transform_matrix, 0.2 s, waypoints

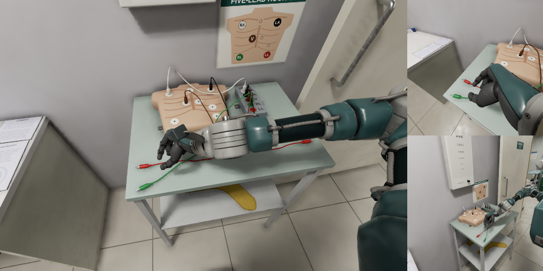R 422 46 89, -15 61 -78, 97 24 -1, 8, tips 15 30 124, 15 63 125, 6 43 74, -10 41 66, -21 39 59. Base. Head -10 50. Camera 129 -17 528, 63 -11 -77, -17 -99 0
matrix: -0.179 0.972 -0.154 0.422 0.760 0.236 0.605 0.046 0.625 -0.009 -0.781 0.089; gripper: 0.008; thumb: 0.015 0.030 0.124; index: 0.015 0.063 0.125; middle: 0.006 0.043 0.074; ring: -0.010 0.041 0.066; little: -0.021 0.039 0.059
base: 0.000 0.000 0.000
head: -0.173 0.872

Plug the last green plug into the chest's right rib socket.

matrix: -0.236 0.953 -0.190 0.400 0.746 0.303 0.592 0.087 0.622 -0.002 -0.783 0.063; middle: 0.007 0.044 0.074; little: -0.021 0.040 0.058
